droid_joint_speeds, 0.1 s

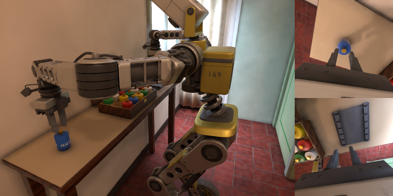R joints 121 74 -112 124 -79 92 -131, 345 -302 143, 0 0 -100, -1 -100 0, 34. L joints 118 76 -122 99 -84 85 -151, 408 427 95, 0 0 -100, 16 -99 0, 34. Torso joints 319. Base. Camera -134 808 436, 41 -83 -39, -90 -43 -3

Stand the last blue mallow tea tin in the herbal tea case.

[0.00, -0.01, 0.00, 0.00, 0.00, 0.00, 0.00, 0.69, -0.11, -0.03, -0.03, -0.05, -0.02, -0.13, -0.02, 0.69, 0.000, 0.000, 0.000, 0.00]
